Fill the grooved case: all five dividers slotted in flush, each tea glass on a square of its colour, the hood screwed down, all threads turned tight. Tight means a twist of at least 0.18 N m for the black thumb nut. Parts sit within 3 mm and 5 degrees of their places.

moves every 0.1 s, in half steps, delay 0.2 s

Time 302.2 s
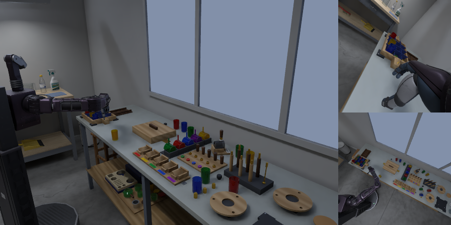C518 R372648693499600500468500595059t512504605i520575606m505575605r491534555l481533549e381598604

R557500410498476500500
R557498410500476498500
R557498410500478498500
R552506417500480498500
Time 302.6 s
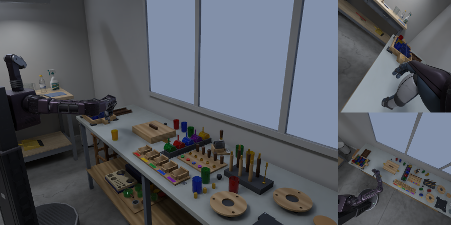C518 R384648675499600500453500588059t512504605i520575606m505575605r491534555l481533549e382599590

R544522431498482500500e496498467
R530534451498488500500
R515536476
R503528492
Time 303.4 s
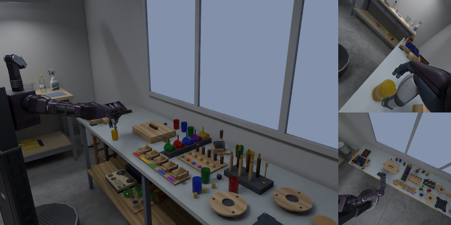C518 R396656657500600500441500581059t512504605i520575606m505575605r491534555l481533549e381601582

hold
R502506502500498500500t500498500i500502500m500502500
R506514505
R506524505
R504528504502500498500
R500526502
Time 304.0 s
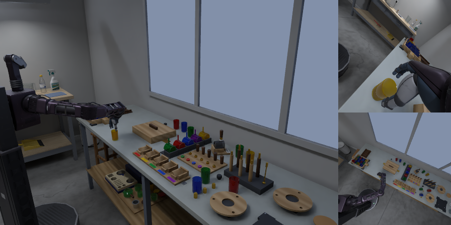C518 R397658657500600500440500580062t512502605i520576606m505576605r491534555l481533549e381602584

R498520500
R498510500
hold
hold
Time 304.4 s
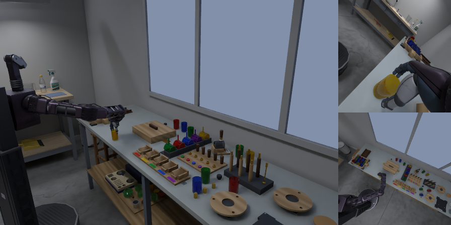C518 R397663658500600500440500580062t512502605i520577606m505577605r491534555l481533549e381604585

hold
Rt500505500i500496500m500495500l501499501
R498500500
Ri500496500m500495500
Rt500504500i500496500m500495500
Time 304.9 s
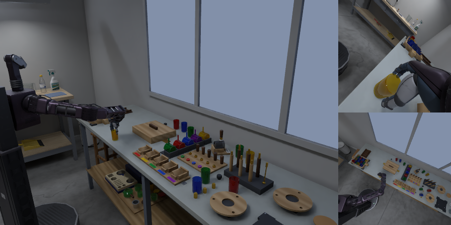C518 R397663658500600500440500580056t512505605i520574606m505573605r491534555l482533550e381604585

Rt500504500i500496500m500495500
Rt500504500i500496500m500495500
Rt500504500i500495500m500495500
Rt500504500i500495500m500495500
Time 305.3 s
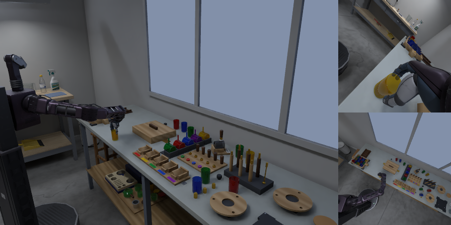C518 R397663658500600500440500580046t512509605i520569606m505568605r491534555l482533550e381604585

Rt500499500i500495500m500501500
Rt500502500i500499500m500499500
Rt501509499i500497499m500497499r500500499l500500499
Rt501515498i499495499m500493499r500500497l501500498
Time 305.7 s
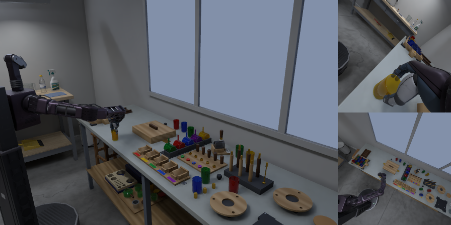C518 R397663658500600500440500580044t512509605i520566606m505566605r491534555l482533550e381604585

Rt501516498i499493499m500493498
Rt501516498i499492499m500491498l501500498
Ri499491499r500500498l501500498
Rr500500498
Rr500500498l500500498
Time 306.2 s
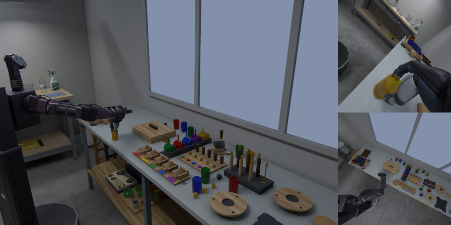C518 R397663658500600500440500580041t513512605i520565605m505565605r491534552l483533547e381604585

R498490502t500511498i500495499m500494499r500500498l500500498
R498476502500502500500r500500498
R499466506500510500500r500501498l500501498
R503464510500522500500t500513499i499494500r500501498
R504466515500532500500t501514498m500493498
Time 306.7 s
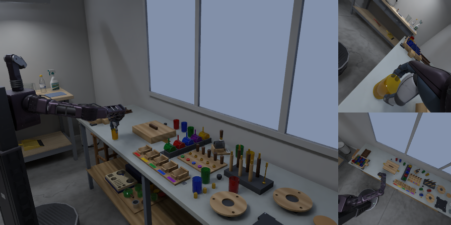C518 R397660658500600500443500582041t512511604i520565605m505565605r492534549l482533545e381602584

R506472517500536500500t501516498i499493499m500492498r500501499l500501499
R506476517500538500500i499492499r500501499
R506480517500538500500
R506480517500538500500r500501499l500501499
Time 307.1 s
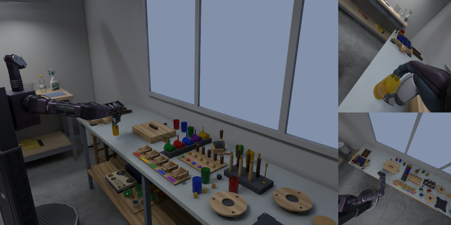C518 R399654661500600500464500593041t512512604i520565605m505565605r492535548l482534543e381600582

R506480517500536500500
R504480517500536500500e500484496
R504480517500536500500
R506478517500538500500
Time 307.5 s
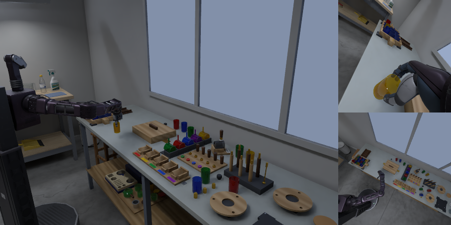C518 R401650665500600500489500599041t512512604i520565605m505565605r492536547l482535542e381598581

R506480517500538500500
R504480517502538500500
R504480517500538500500
R504478517500538500500
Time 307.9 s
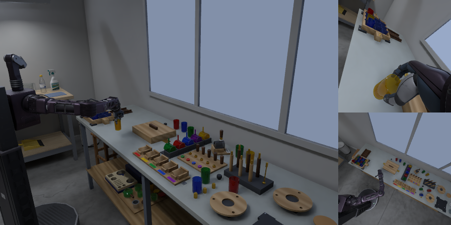C518 R402646668500600500516500599041t512512604i520565605m505565605r492536547l482535542e381596581

R506480517500538500500
R506480517500538500500
R506478517500538500500
R504478517500536500500
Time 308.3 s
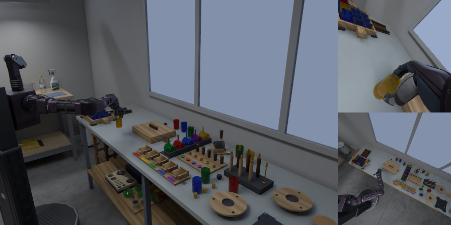C518 R404643671500600500539500592041t512512604i520565605m505565605r492536547l482535542e382595583

R504478517500536500500e503486525
R504480515500534500500
R505484513500528500500
R501488508500518498500
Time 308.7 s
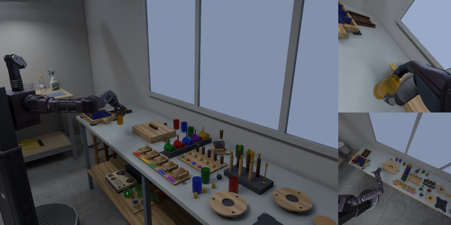C518 R405638675499600500563500577041t512512604i520565605m505565605r492536547l482535542e382592589

R500494504500508498500
hold
hold
hold
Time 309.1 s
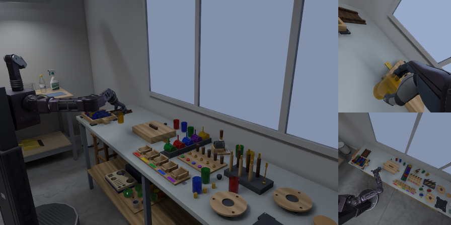C518 R406637676500600500570500572041t512512604i520565605m505565605r492536547l482535542e382592591

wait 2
B504502507
B510506519
B516511532
B522516544
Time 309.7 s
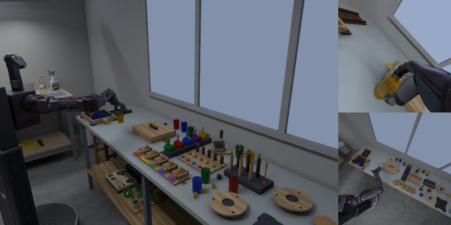C518 R404637681500600501568500574041t512512604i520565605m505565605r492536547l482535542e383592596

B527520555
R498498504 B531522563
B534524570
B536526573
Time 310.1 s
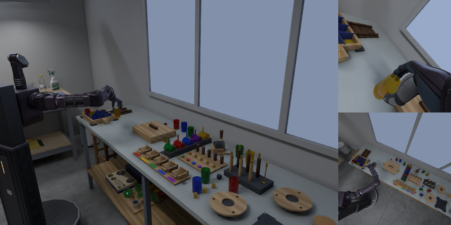C518 R388637717500600500555500584041t512512604i520565605m505565605r492536547l482535542e381592630

B537527575
B536527574
B534525570
B531523565
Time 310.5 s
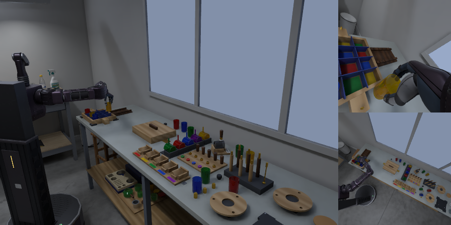C518 R362637757500600500538500593041t512512604i520565605m505565605r492536547l482535542e373592664

B527519556
B523516546
B517512534
B511507522
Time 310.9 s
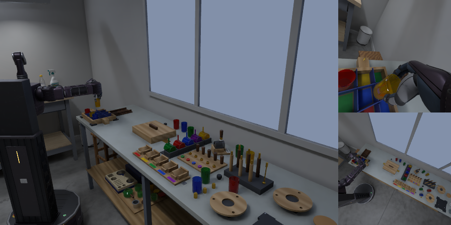C518 R326637792500600500518500598041t512512604i520565605m505565605r492536547l482535542e354592708

hold
hold
hold
hold
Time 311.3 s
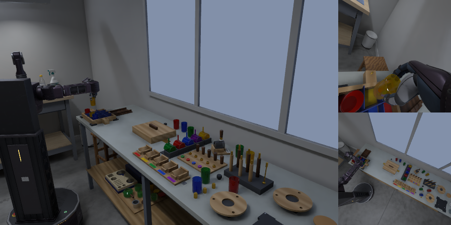C518 R319637798500600500514500599041t512512604i520565605m505565605r492536547l482535542e350592715

hold
hold
hold
hold
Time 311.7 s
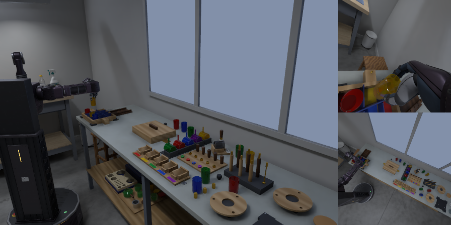C518 R319637797500600500514500599041t512512604i520565605m505565605r492536547l482535542e350592715

hold
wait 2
R498512498
R498528500
R498548500
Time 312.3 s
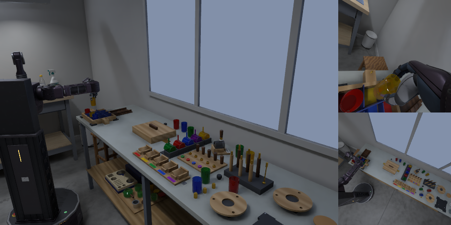C518 R319637797500600500514500599041t512512604i520565605m505565605r492536547l482535542e350592715

R498560500
R498566498
R498564498
R498558498t502511499i499495499m500494499
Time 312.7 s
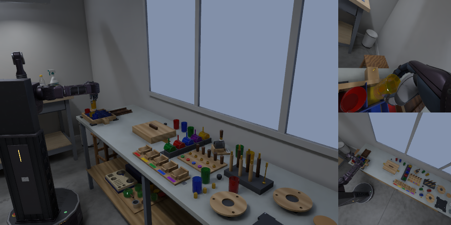C518 R319648797500600500514500599041t512512604i520565605m505565605r492536547l482535542e349597715

R498548498
R498532498
R498520498
Rt500513498i499494499
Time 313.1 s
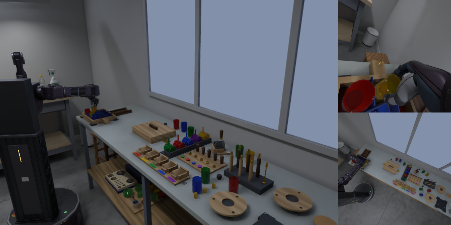C518 R319659797500600500514500599041t513511605i520565605m505564605r492536547l482535542e348601716

R498502498t500515498i499493499m500493498
Rt500516498
Rt500514498
Rt500512499i500495500m500495499
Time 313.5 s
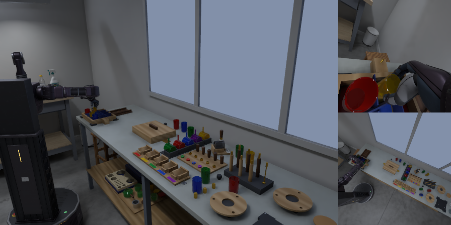C518 R319661797500600500514500599041t513511604i520565605m505564605r492536547l482535542e348602716

hold
Rt499512499
R498500500t500506499i499497499m500497499
R498502500t500500499i499500500m500499500
Rt500498500i500502500m500502500
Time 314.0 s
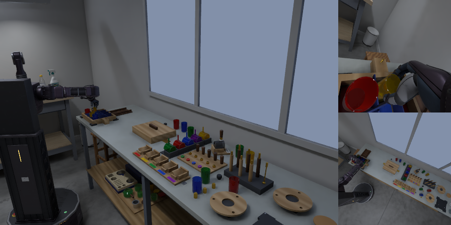C518 R319661797500600500514500599041t513511605i520566606m505565605r492536547l482535542e348602716

Rt500496500i500504500m500504500
Rt500492500i500509500m500510500r500500501l500500501
Rt500494500i500507500r500497503l501498504
Rt500497500r500498505l500499503
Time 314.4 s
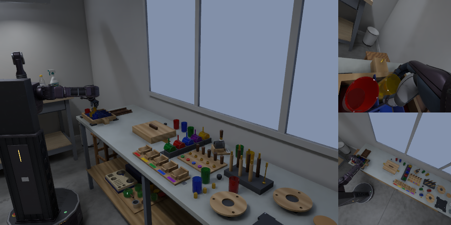C518 R319662797500600500514500599051t513507604i520570605m505569605r492536547l482535542e348602716

Rr500499503l500498505
Rr500500502l500499503
Rr500500502l501499503
hold
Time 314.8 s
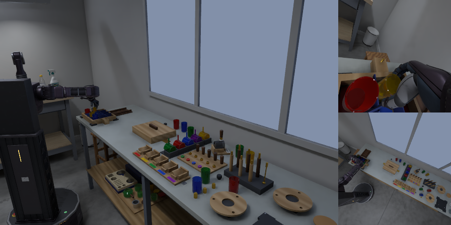C518 R319662797500600500514500599059t513503604i520574605m505575605r492534551l482533548e348602716

R498496498r500500502
R498482498r500500502l500500501
R502466498l500500501
R519454494500504500500r500500502
R540452488500512500500e519476476
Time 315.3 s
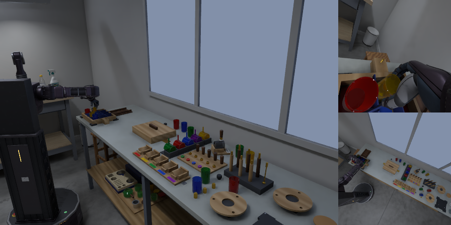C518 R319659797500600500514500599059t513503604i520574605m505575605r492534554l482533549e348601716

R571466482500520500500e524478466
R595484475500526500500e527486459
R606496472500528500500
R608496472500528500500
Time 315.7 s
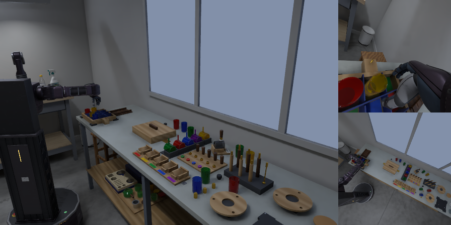C518 R330652795500600500524500597059t513503604i520574605m505575605r492534556l482533550e353597709

R608496474500528498500
R608496474500528498500
R608498472500530498500
R608498472500530500500
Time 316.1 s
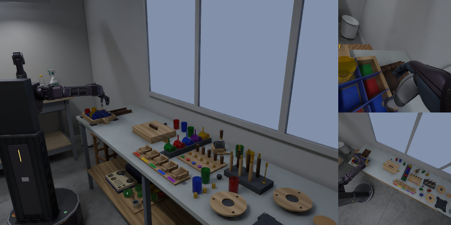C518 R353651789500600500543500590059t513503604i520574605m505575605r492534556l482533550e357596701

R606498474500530500500
R608496474500528500500
R610496474500528498500
R606496474500528498500
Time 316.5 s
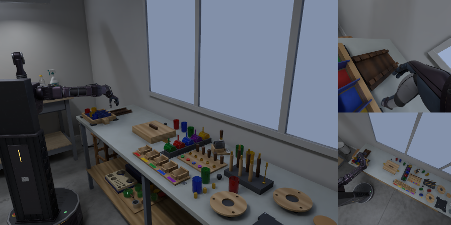C518 R375651784499600500561500579059t513503604i520574605m505575605r492534556l482533550e358596698

R604496474498528498500e494498517
R595496477500526498500e491498525
R572496482500520498500
R544498487500514498500
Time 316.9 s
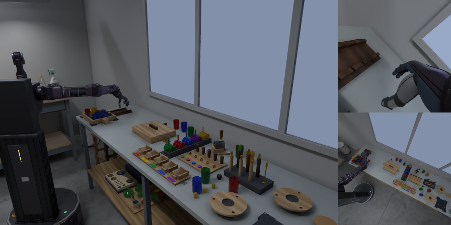C518 R398651778499600500575501566059t513503604i520574605m505575605r492534556l482533550e357596700

R521498494
hold
hold
hold
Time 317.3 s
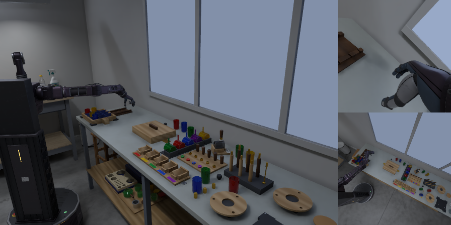C518 R406651777500600500580500559059t513503604i520574605m505575605r492534556l482533550e356597703

B499499500
B496495500
B491489500
B486482500
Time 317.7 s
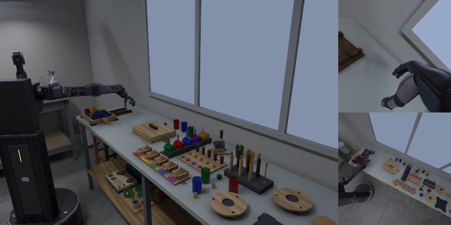C518 R407650776500600500580500559059t513503604i520574605m505575605r492534556l482533550e357597702

B481477500
B477472500
B473467500
B469462500
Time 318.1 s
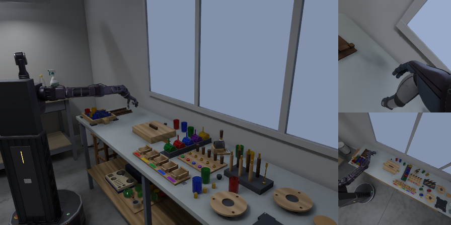C518 R417651769500600500580500559059t513503604i520574605m505575605r492534556l482533550e367597695

R498498498 B465458500
B463455500
B461451499
B459449499
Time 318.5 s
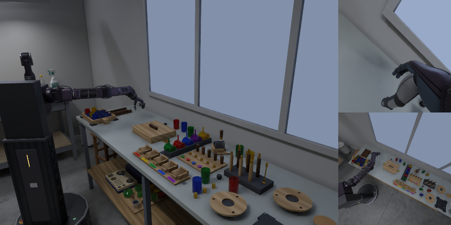C518 R436651755500600500580500559059t513503604i520574605m505575605r492534556l482533550e386597681

B457447500
B456446500
B455445500
B455445500
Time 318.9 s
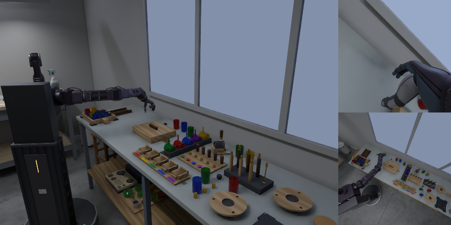C518 R460651737500600500580500559059t513503604i520574605m505575605r492534556l482533550e409597663

B456446500
B456446500
B458448500
B460451500
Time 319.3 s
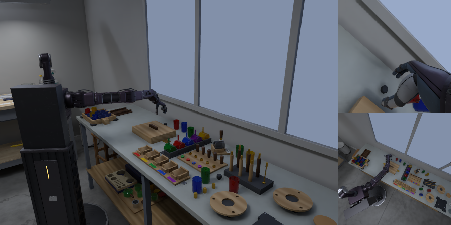C518 R481651720500600500581500559059t513503604i520574605m505575605r492534556l482533550e428597649

B462453500
B465457500
B469462499
B472466499
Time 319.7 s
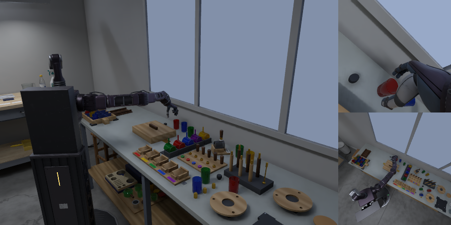C518 R506651702500600500581500559059t513503604i520574605m505575605r492534556l482533550e455596629

B476471500
B480476500
B485481500
B490487500
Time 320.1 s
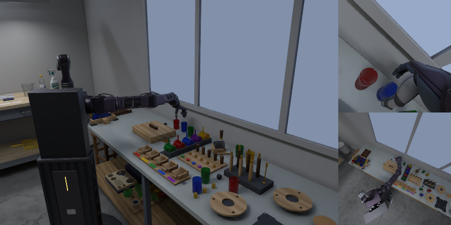C518 R520651692500600500581500559059t513503604i520574605m505575605r492534556l482533550e469596618

B494493500
hold
hold
hold
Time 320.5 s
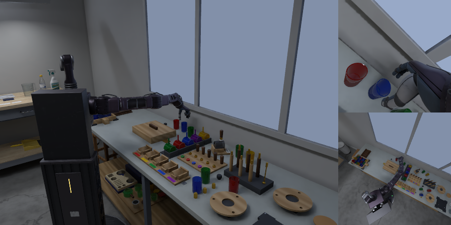C518 R523651689500600500581500559059t513503604i520574605m505575605r492534556l482533550e473596615

hold
hold
hold
hold
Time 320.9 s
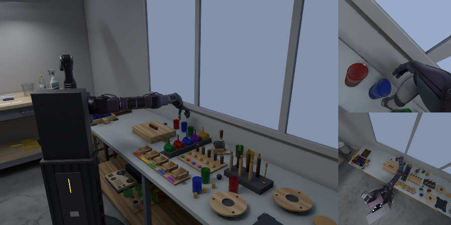C518 R523651689500600500581500559059t513503604i520574605m505575605r492534556l482533550e473597615

hold
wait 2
R500512500t500499500i500502500m500502500
R500528502
R500542502m500501500
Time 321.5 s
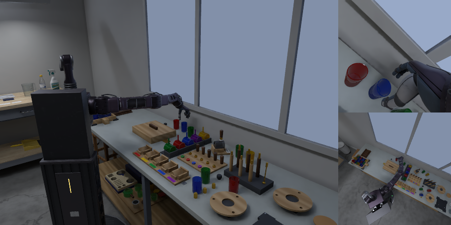C518 R523651689500600500581500559059t513503604i520575605m505575605r492534556l482533550e473597616

R500544502t500499500
R500540500
R496532500
R496518498
